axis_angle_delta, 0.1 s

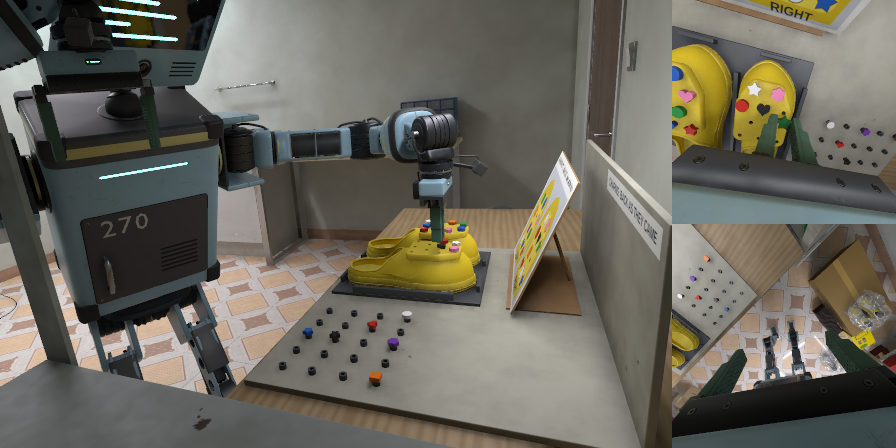R 419 -107 407, 0 0 -100, 0 -100 0, 110. L 528 448 149, 1 -1 -100, 48 -88 1, 19. Base. Camera 1091 -239 440, -77 58 -28, 62 78 -10

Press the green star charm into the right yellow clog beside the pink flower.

right position: 0.0 0.0 0.0
left position: 0.0 0.1 -1.3; gripper: 0.0
